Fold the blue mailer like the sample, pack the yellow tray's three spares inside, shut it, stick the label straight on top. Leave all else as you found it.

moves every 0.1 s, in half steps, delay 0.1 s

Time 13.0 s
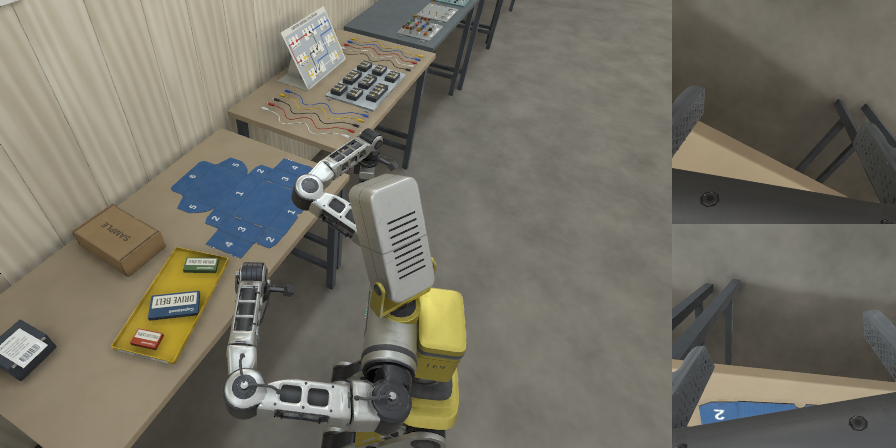C546 R538748540500600500486500401110e490702486 L460766419500600500486500401110e464718347

hold
B498500497
B493500488
B486500475
R504500501 B478501462
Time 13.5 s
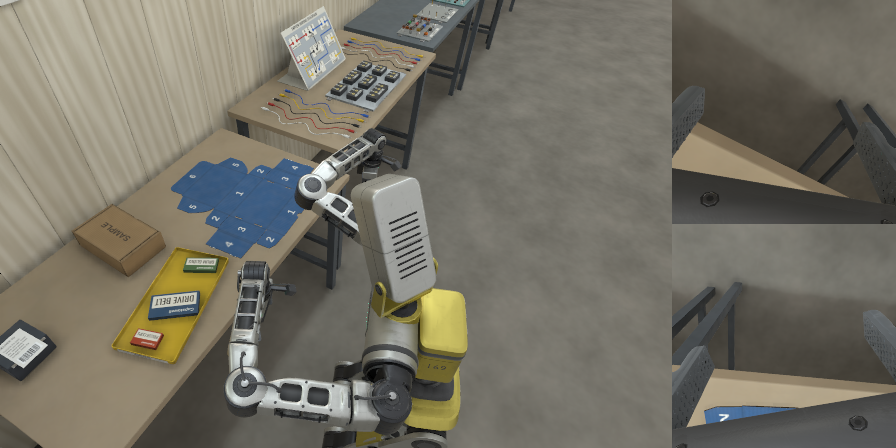C546 R543748540500600500484500401110e493702487 L462766421500600500484500401110e465718348

B472501451
R504500501 L502498502 B467502442
L502500502 B462502435
R502500500 B459503429
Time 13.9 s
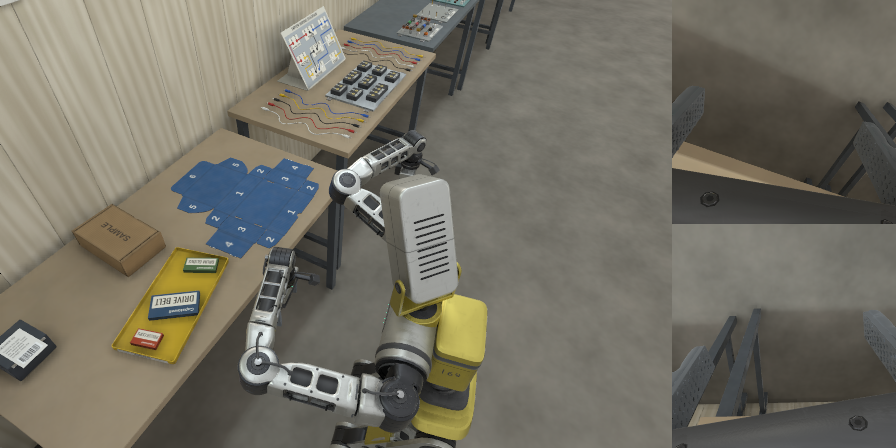C546 R578748539500600500469500405110e517702493 L479766433500600500469500405110e470718360

B457503425
B456503423
R500500498 L500500500 B457503424
B458503427
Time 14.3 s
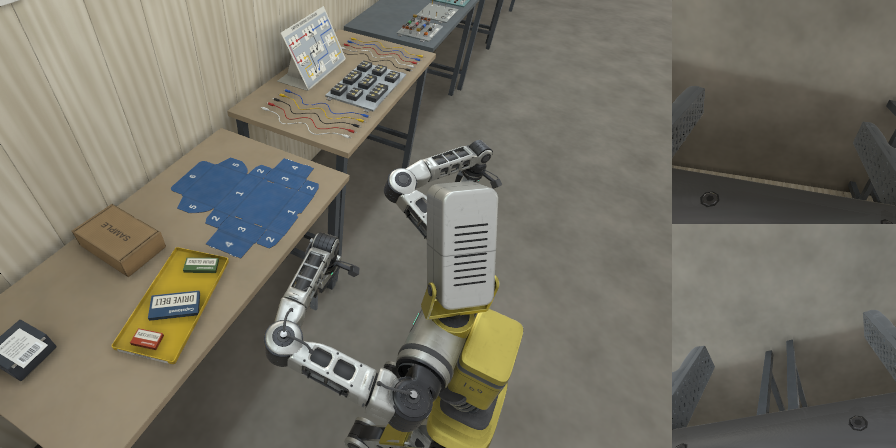C546 R628748526500600500448500414110e558702496 L508766445500600500448500414110e482718376

B461503431
B465502438
B469502446
R498500502 L498500500 B475501456
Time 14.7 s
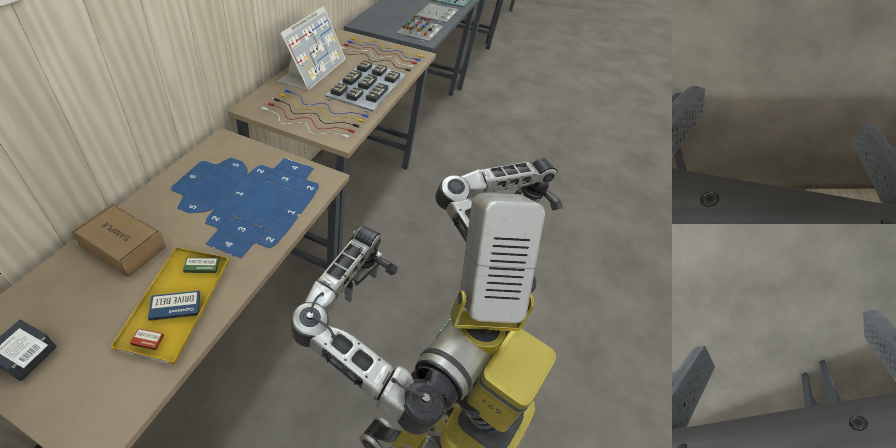C546 R668748505500600500432500427110e595702490 L535766451500600500432500427110e496718388

B482501467
R496500501 B489500480
R495500503 B496500491
L496500499 B503500494
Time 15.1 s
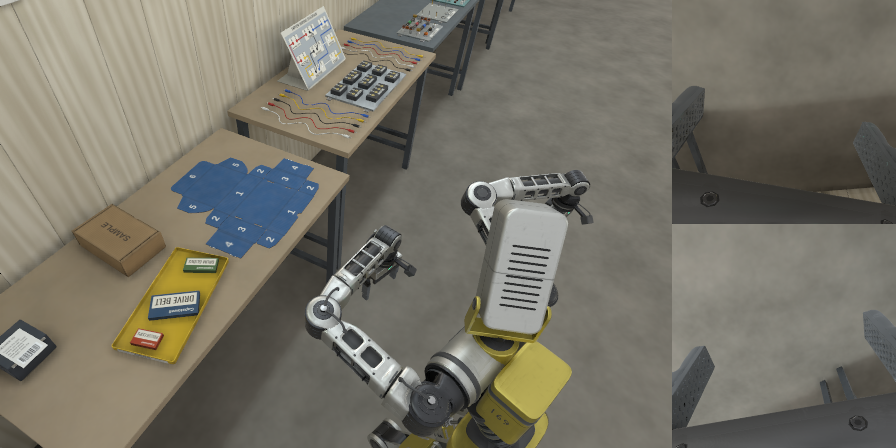C546 R684748494500600500426500433110e613702483 L546766451500600500426500433110e503718393

R498500502 B512500486
B520499474
L502502502 B528499463
R502500500 B535498454
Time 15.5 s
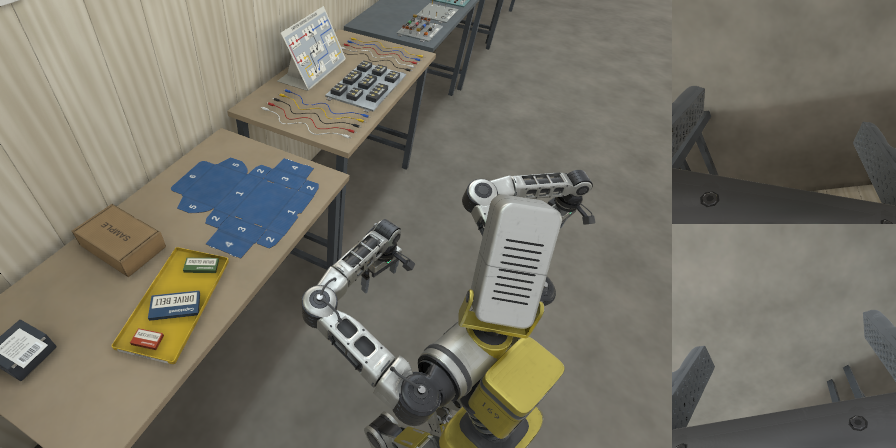C546 R686748494500600500422500437110e614702486 L546766459500600500422500437110e501718401

B542498446
L502500502 B548497438
R500502500 B552497431
B556496426
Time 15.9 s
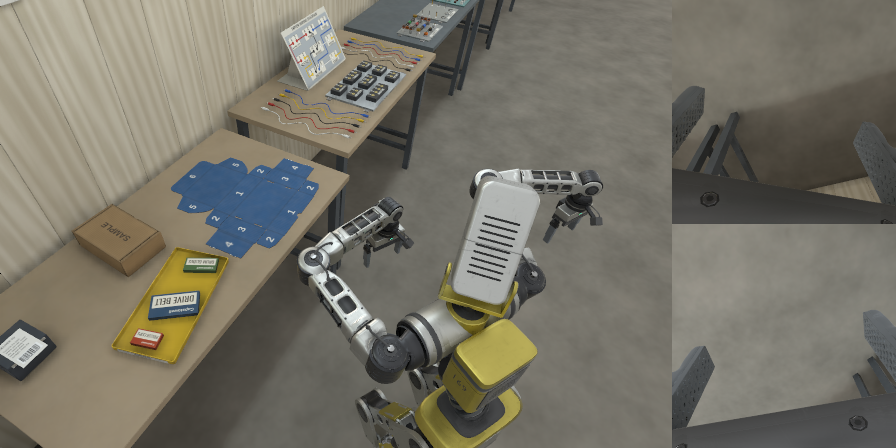C546 R695748494500600500413500451110e622702498 L551766483500600500413500451110e497718432

B558496423
R502500500 B560496422
B560496421
B560495422
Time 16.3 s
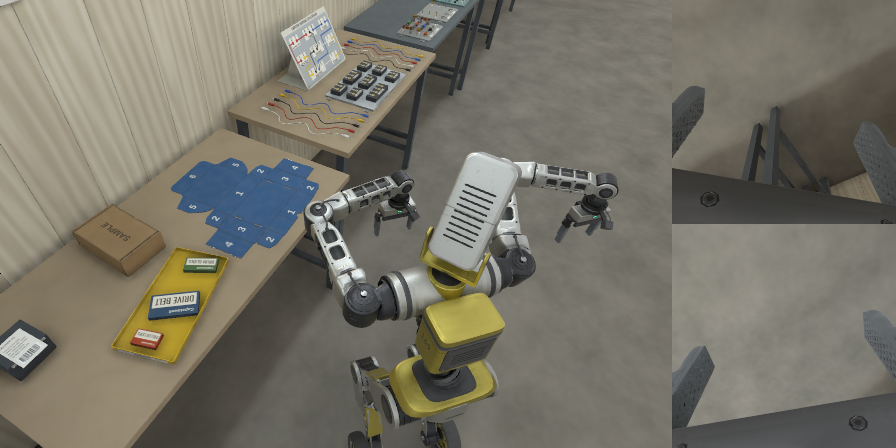C546 R706748491500600500404500473110e636702512 L564766514500600500404500473110e499718476

B558495424
B554496429
B550497434
B545498441
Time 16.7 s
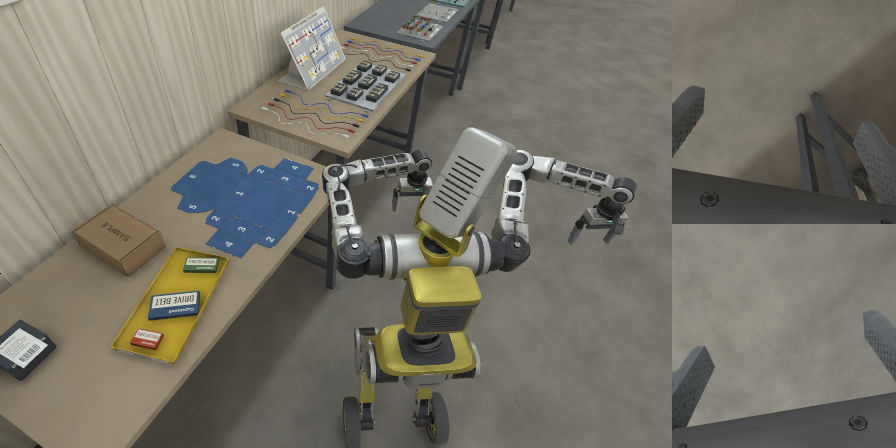C546 R716748486500600500400500495110e653702522 L583766541500600500400500495110e511718519

B539498449
R500500502 B532499458
B524499468
L498500500 B516500478
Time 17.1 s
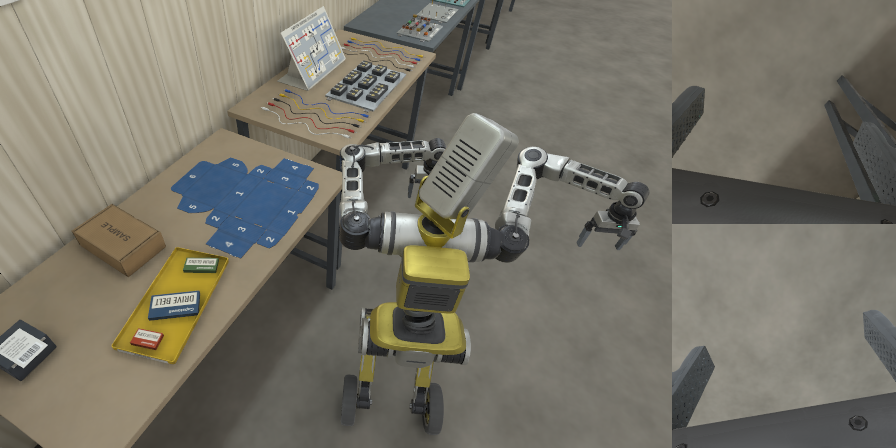C546 R722748482500600500400500510110e665702527 L598766556500600500400500510110e525718546

B508500489
R498500500 B503500499
L498500500 B504500509
R500500502 B508500518
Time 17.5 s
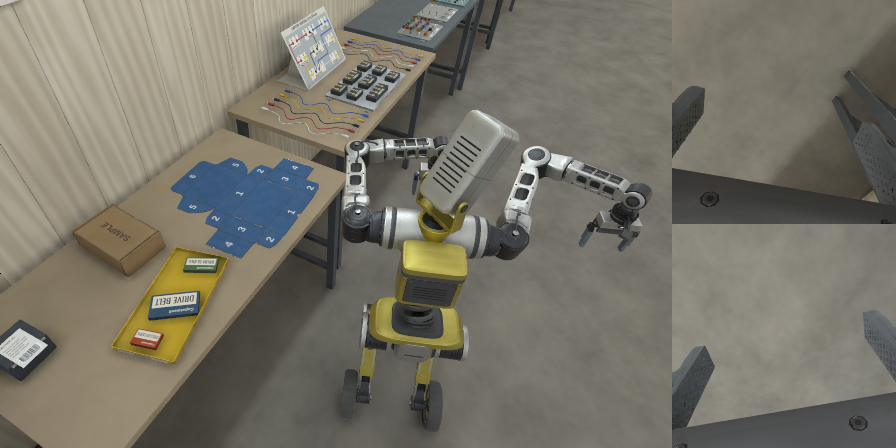C546 R723748482500600500401500512110e669702528 L600766558500600500401500512110e529718553

B512500526
B516501533
R500500502 L498500500 B520501541
B524501549
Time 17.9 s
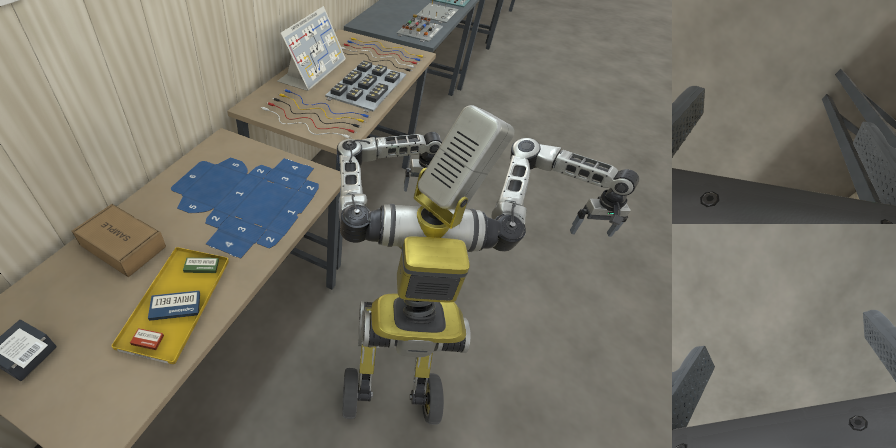C546 R721748500500600500400500504110e664702539 L592766565500600500400500504110e523718554

B527501555
B529502561
B531502567
R498498502 L498500500 B533502572
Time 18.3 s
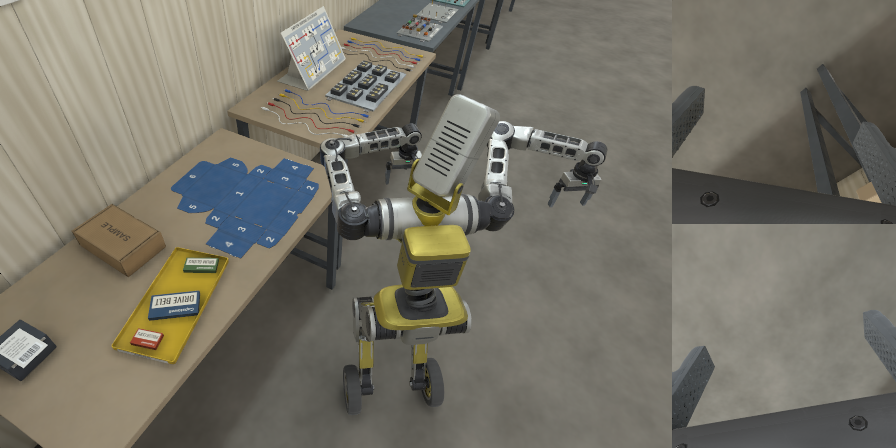C546 R712748536500600500401500486110e650702563 L574766578500600500401500486110e508718554

B536502575
B537503578
B538503581
B538503582
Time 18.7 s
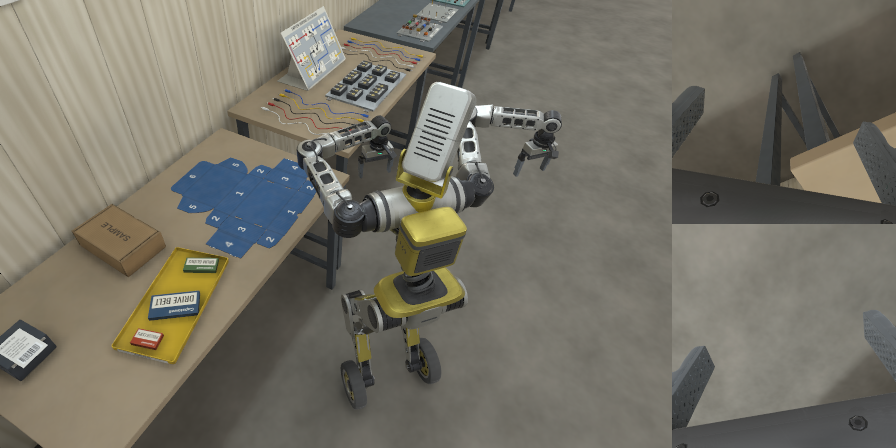C546 R694748574500600500406500467110e625702591 L551766588500600500406500467110e489718551

B539503582
B539503582
B538503581
B536503579
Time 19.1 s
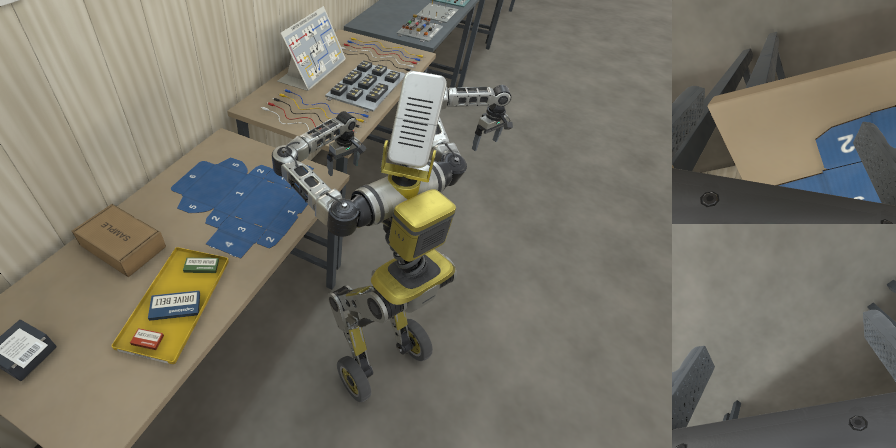C546 R657748621500600500419500442110e590702615 L516766593500600500419500442110e469718542

B535502575
B534502571
B532502567
B529502562
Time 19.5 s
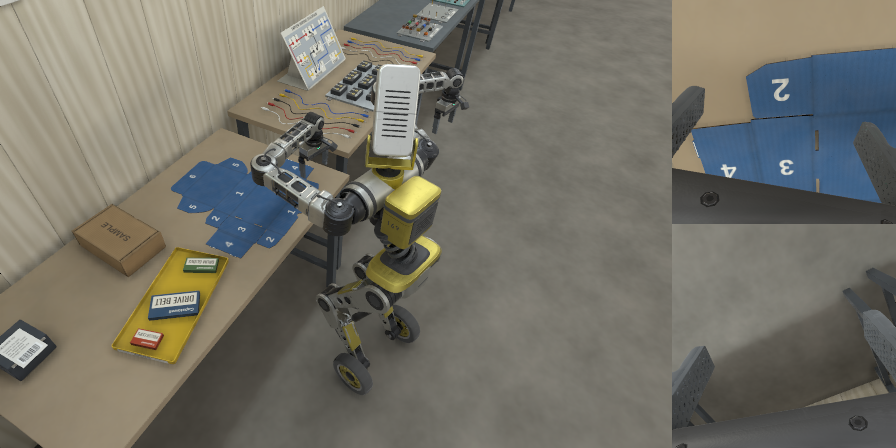C546 R620748649500600500434500425110e555702629 L488766591500600500434500425110e453718530

B526501555
B522501548
R502500500 B519501541
R502500498 B516501534
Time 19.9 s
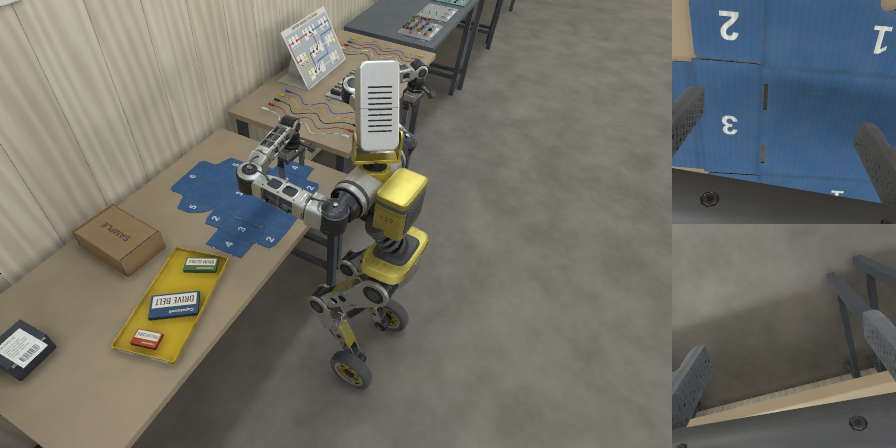C546 R589748664500600500447500415110e526702633 L468766585500600500447500415110e443718519

B512500525
L502500502 B508500517
R504500499 B504500509
hold
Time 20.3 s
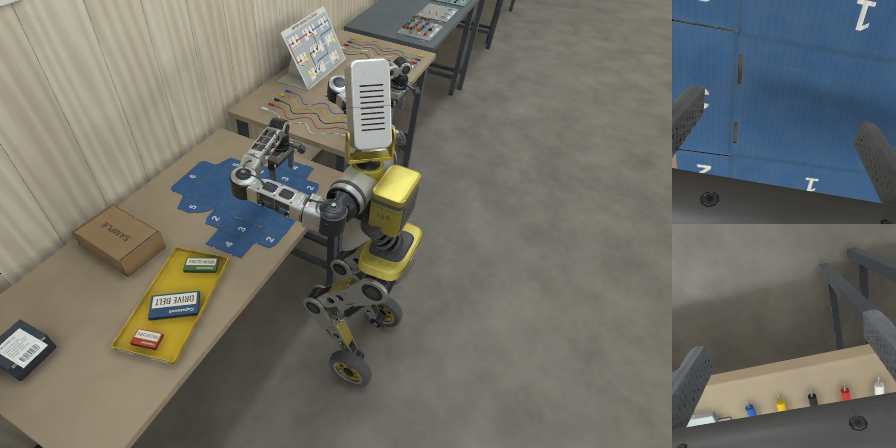C546 R575748668500600500453500412110e513702634 L460766582500600500453500412110e440718513

R502500500
hold
hold
L500496500
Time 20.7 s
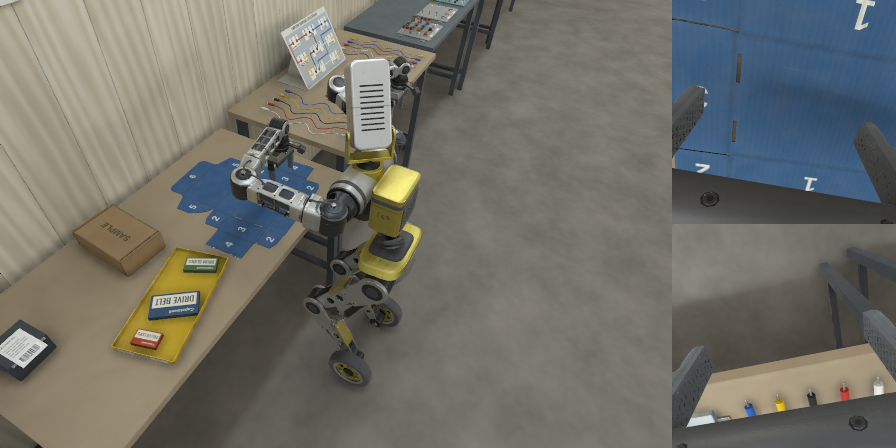C546 R576748668500600500453500412110e512702634 L460766581500600500453500412110e440718513

L500468500
L500440500
L500428500
L500432500
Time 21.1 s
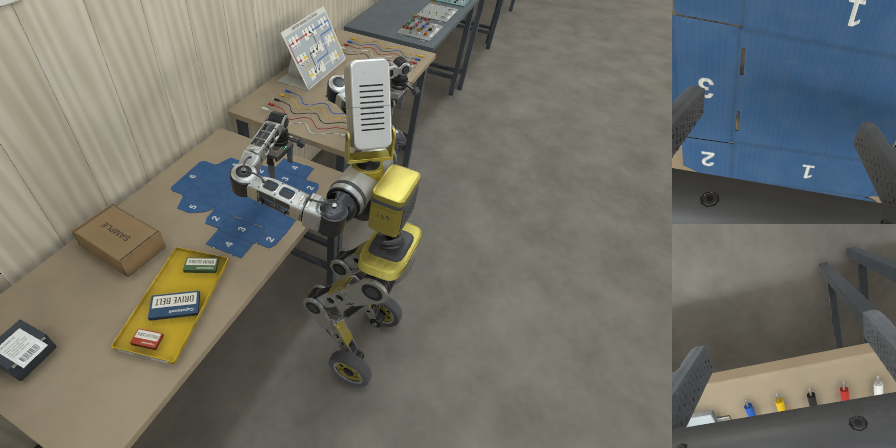C546 R576748668500600500453500412110e512702634 L460758581500600500453500412110e440715513

L500456500
hold
hold
hold
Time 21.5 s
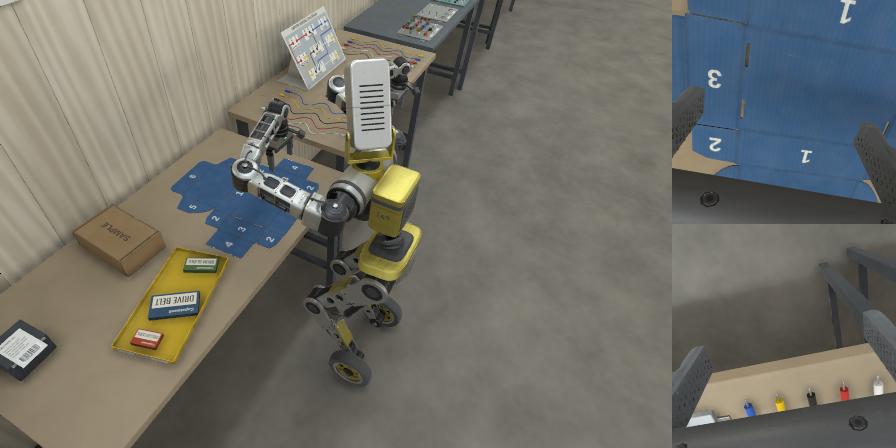C546 R575748668500600500453500412110e512702634 L460750581500600500453500412110e441710513

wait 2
L498500502502500500500
L493500507504504503500
L484500512509506505500
L475502519515510510500e496494487
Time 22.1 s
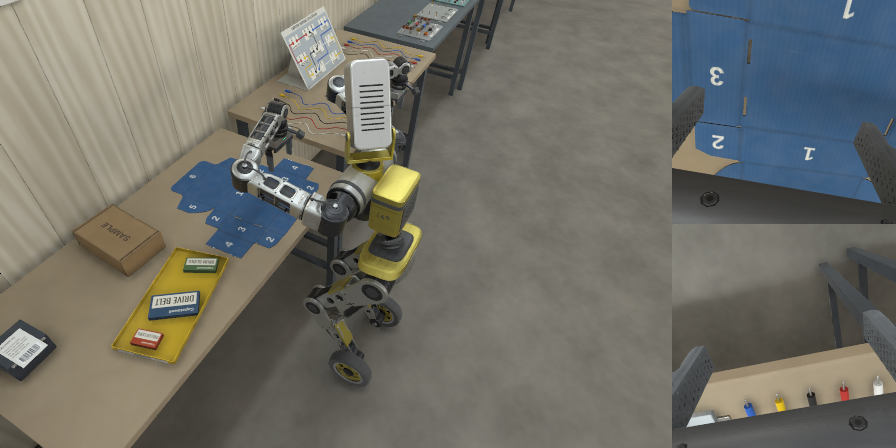C546 R575748668500600500453500412110e512702634 L459750582499600502451501413110e441710513

L466500523518514513500e494494483
L457496530522518517500e495492481
L448490535527524522500
L442484538530528529500
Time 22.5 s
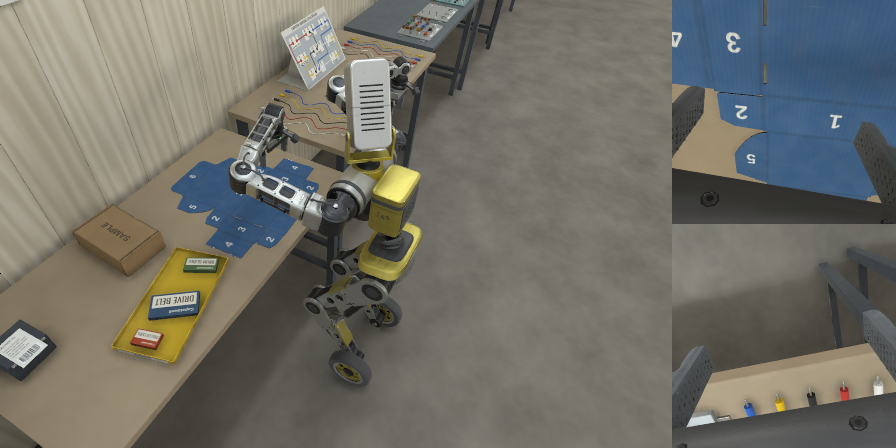C546 R575748668500600500453500412110e512702634 L451750588489598518441508420110e440709510

L435476541529532535500e492496473
L429468542530538543500e493492469
L425456541531542551500e491492462
L428444538529546561500
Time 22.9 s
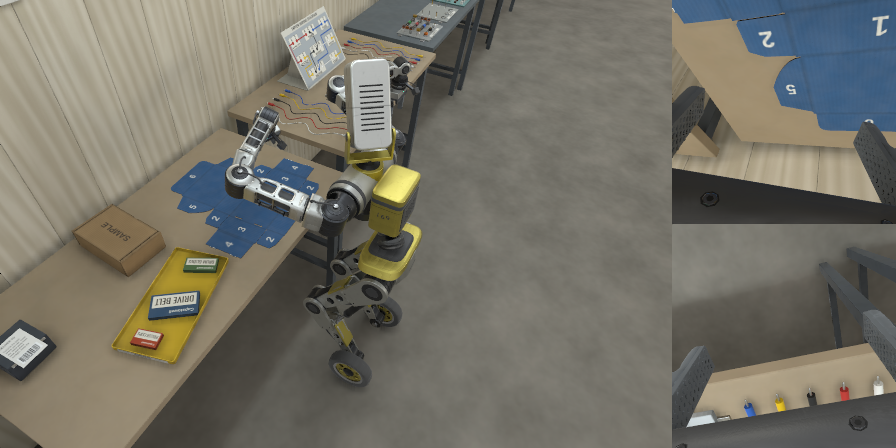C546 R576748668500600500453500412110e512702634 L436744597471585544420504440110e438708504

L432432534526550571500
L441422530523554578500
L454412522519556588500
L472408514514556597500e496494447
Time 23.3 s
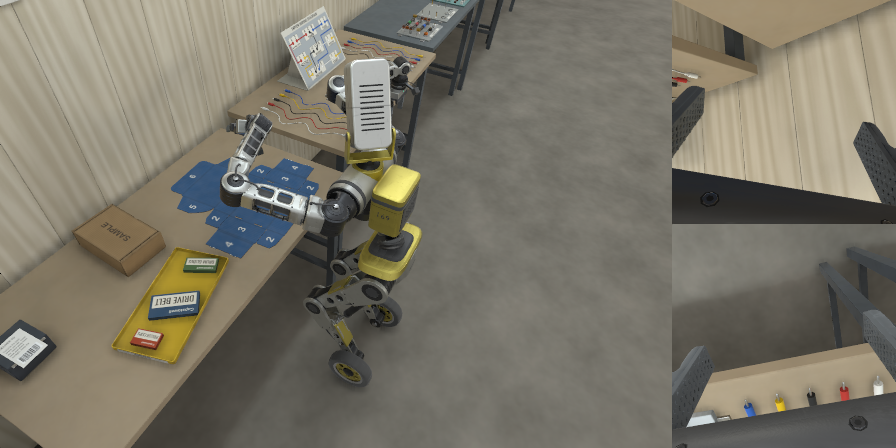C546 R575748668500600500453500412110e512702634 L423728604456553572411464472110e436708495

L491408505509556604500
L511414496506554612500
L530428486502552620500
L552444477500552625500
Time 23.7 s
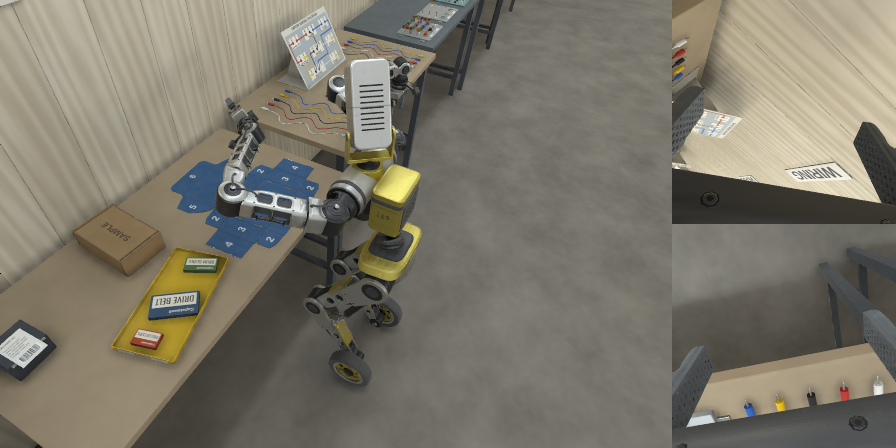C546 R575748668500600500453500412110e512702634 L422709604464514592459409498110e436707483

L565460471497550629500
L567476474497548629500
L562490479497546627500
L551506483497542627500
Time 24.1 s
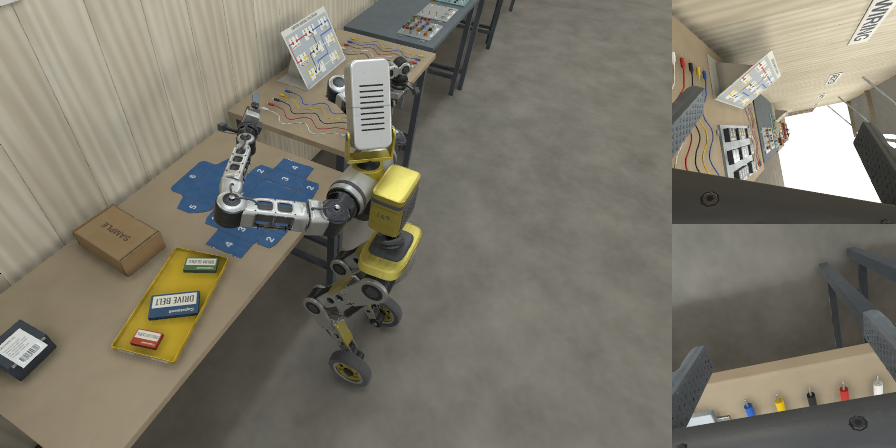C546 R576748668500600500453500412110e512702634 L435702599498496600552415498110e437707472

L540524478496542625500e503496490
L528544472494544622500e503492492
L518560462493544618500
L503578454487546613500
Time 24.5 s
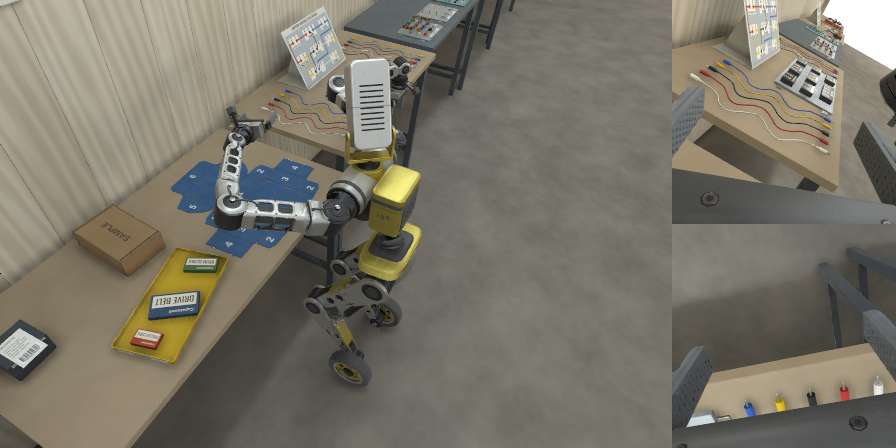C546 R576748668500600500453500412110e512702634 L443708593528512595596489474110e437707470

L488586446482546607500
L473588437479548600500
L460586427474548591500
L447582419472548583500
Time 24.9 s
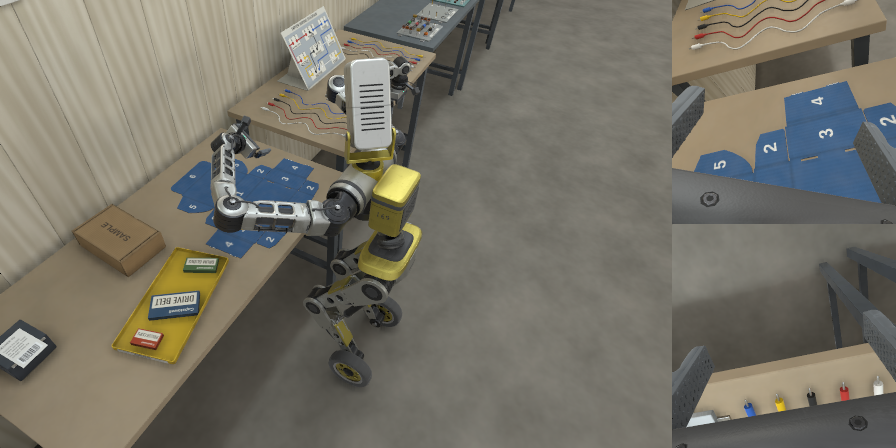C546 R576748668500600500453500412110e512702634 L439727581534550579563550441110e438707467

L442574415467548572500
L436564412464546563500
L437552410463542555500
L439540408463540545500e503498496
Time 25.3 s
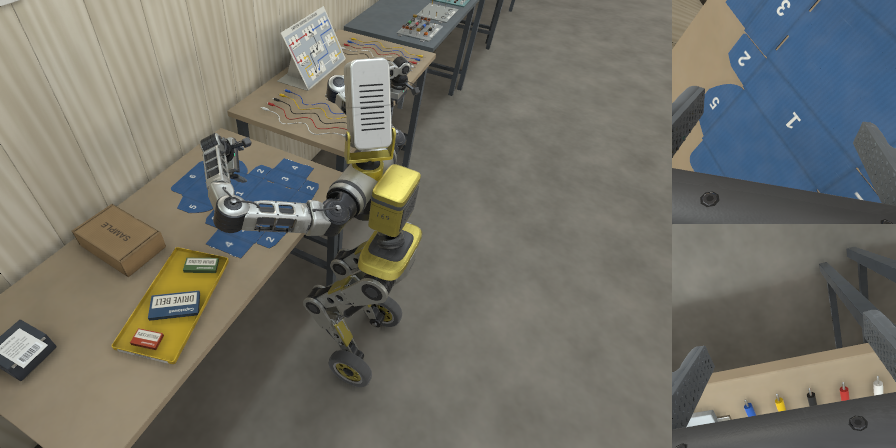C546 R575748668500600500453500412110e512702634 L426742562523582553509552415110e439705466

L443532411462536537500e500502498
L448522415463532529500
L455514423466526523500
L462508430471522518500
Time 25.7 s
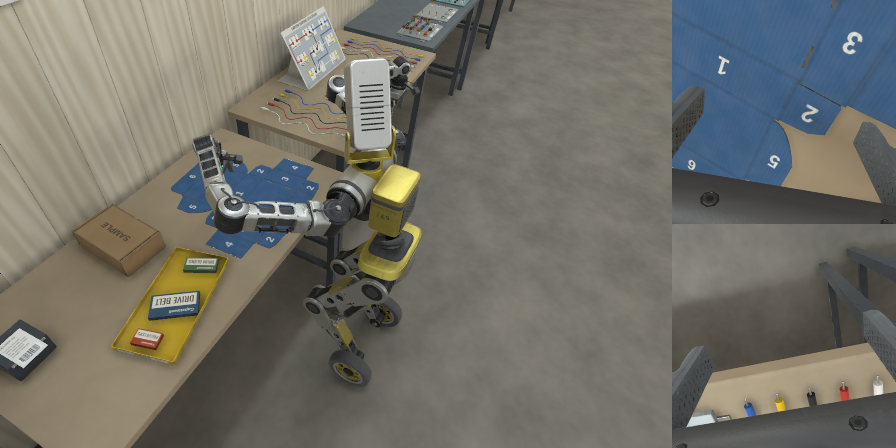C546 R575748668500600500453500412110e512702634 L414748543509597524475525407110e439705465

L469504439474520514500
L475500450476516511500e500502500
L482500461483510508500
L488500472487506504500
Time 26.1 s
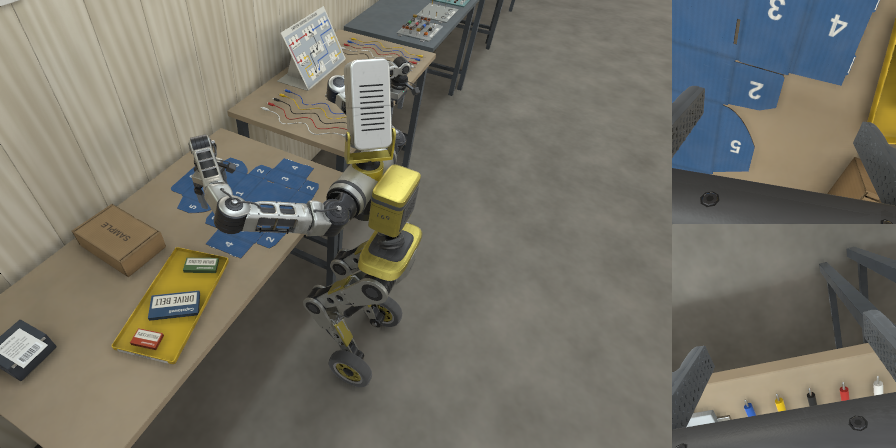C546 R576748668500600500453500412110e512702634 L408749530501600505461505408110e440704464

L492498483491504503500
hold
hold
hold
L500500500
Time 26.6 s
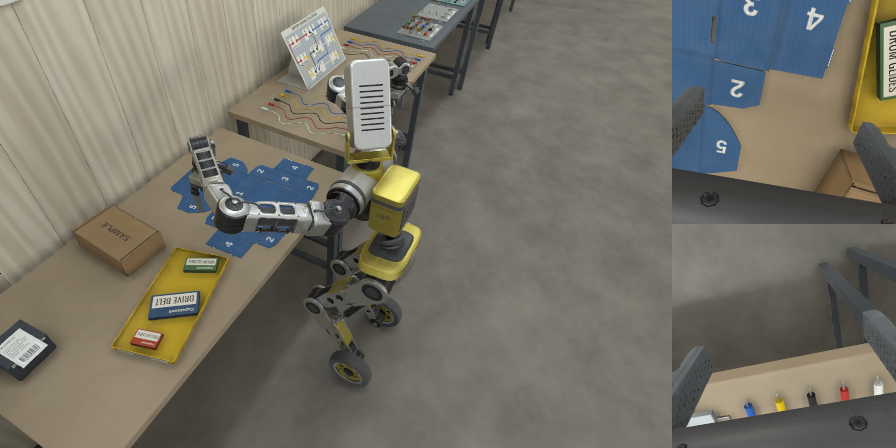C546 R575748668500600500453500412110e512702634 L406749527500600500458500409110e440704464

R502498498498500498500
R507494495497498493500
R509492491497496491500
R510488489496496489500e494516501
R514484488492496487500e491524503
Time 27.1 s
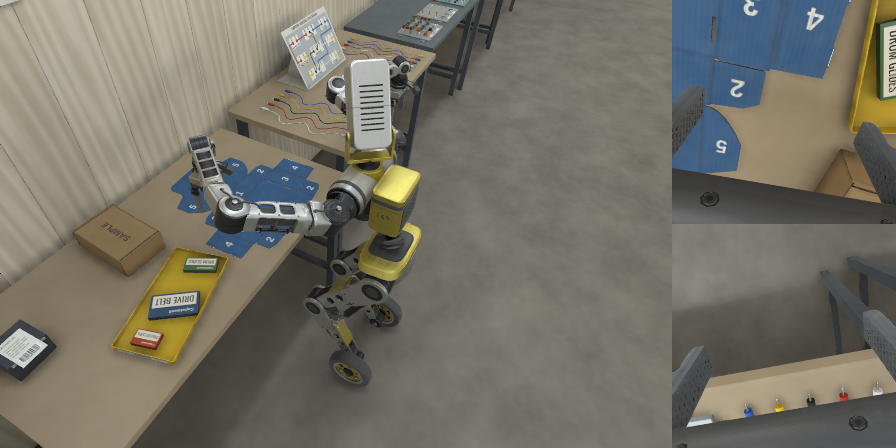C546 R577747667504600498454500411110e512703634 L406749527500600500458500409110e440704464

R516480486490496482500e492522501
R517476482489494480500e488526498
R515470478487492476500e488532498
R516466476486494474500e488536498
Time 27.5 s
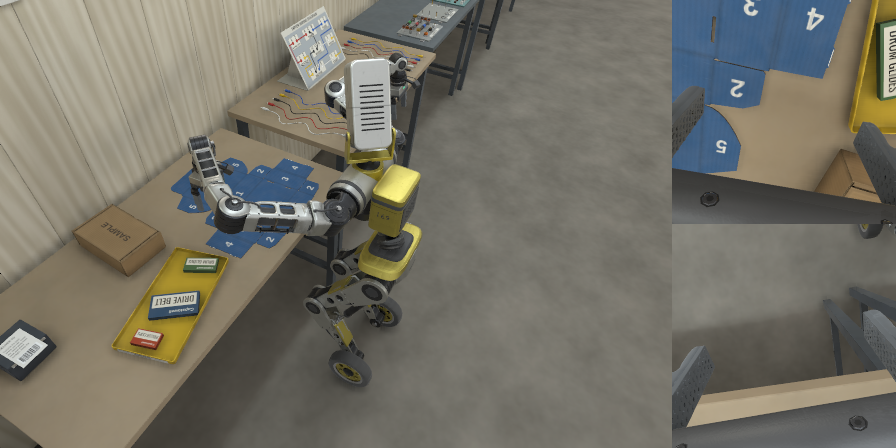C546 R580743664517598492457500410110e510708634 L406749527500600500458500409110e440704464

R514460474484494471500e488540498
R510454473482494469500e486544496
R504450470481494467500e488550496
R497444469479494465500e489554494
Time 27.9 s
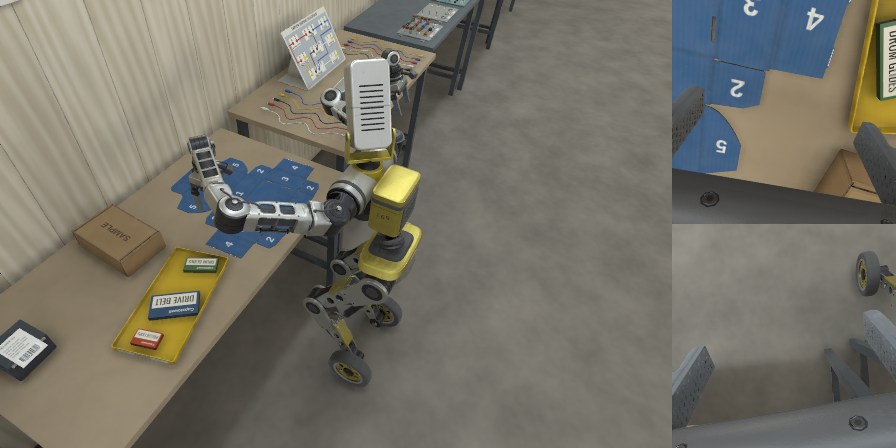C546 R583734658538591483462498408110e507716634 L406749527500600500458500409110e440704464

R489440468477494462500e487556490
R478438468475492462500e490558488
R464436472473488462500e496564489
R448438482473482462500e494566483
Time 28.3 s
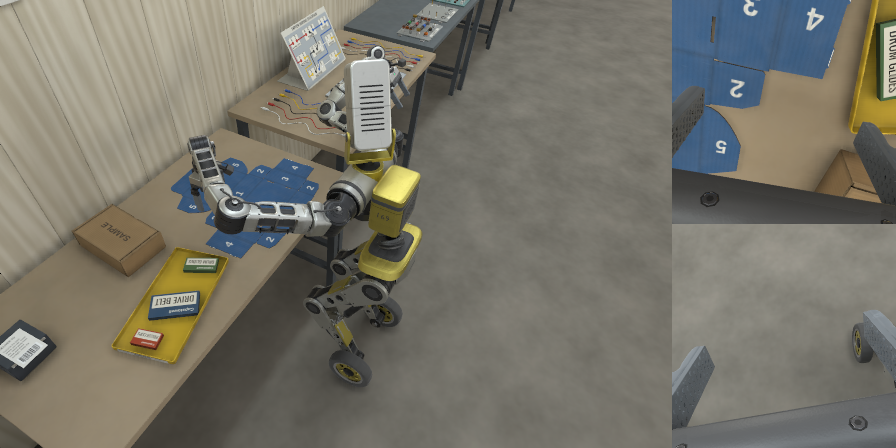C546 R581723652559576473465494407110e505728632 L406749527500600500458500409110e440704464

R432446496469470467500e493566477
R421460513463456476500e494558475
R421474527462446486500e492546473
R423488539459440492500e488528472
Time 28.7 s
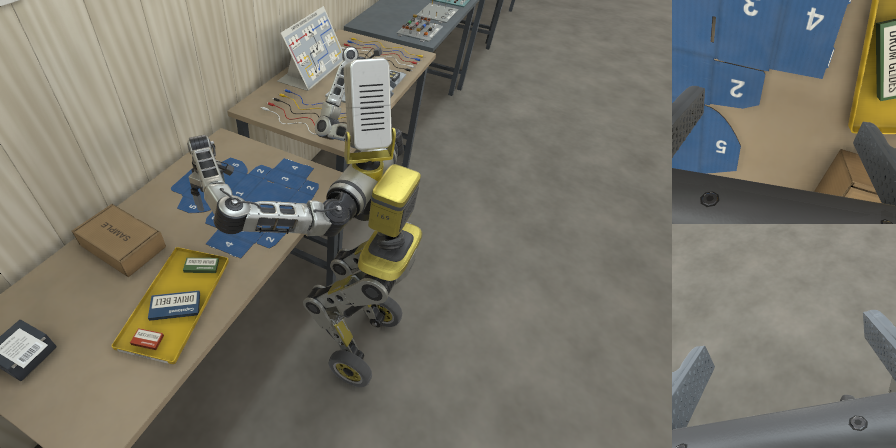C546 R566710651584549475484477404110e503742627 L406749527500600500458500409110e440704464

R422496549454434495500e488522472
R415502552450428497500e489516476
R409506555446424496500e488512474
R401508554443422491500e486506474
